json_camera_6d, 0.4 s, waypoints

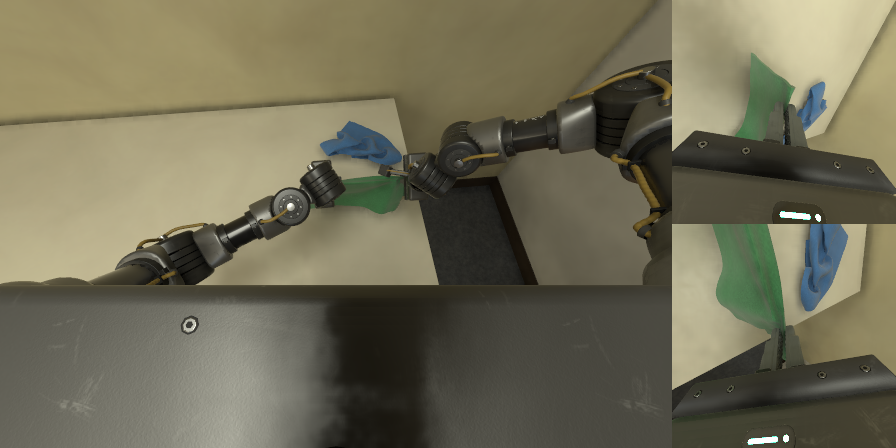R 190 -128 799, -4 -14 99, -7 -99 -14, 7. L -36 -109 791, -4 -14 99, -8 -99 -14, 4. Base. Head 0 66. Camera 996, 0 -41 -91
{"right": {"position": [0.190, -0.128, 0.799], "rotation": [-0.997, 0.074, -0.031, -0.069, -0.988, -0.141], "gripper": 0.007}, "left": {"position": [-0.036, -0.109, 0.791], "rotation": [-0.996, 0.081, -0.033, -0.076, -0.987, -0.143], "gripper": 0.004}, "base": [0.000, 0.000, 0.000], "head": [0.000, 1.151]}

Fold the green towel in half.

{"right": {"position": [0.182, -0.102, 0.806], "rotation": [-0.997, 0.075, -0.030, -0.069, -0.983, -0.168], "gripper": 0.008}, "left": {"position": [-0.044, -0.083, 0.799], "rotation": [-0.996, 0.081, -0.031, -0.075, -0.981, -0.178], "gripper": 0.002}, "base": [0.000, 0.000, 0.000], "head": [0.001, 1.150]}
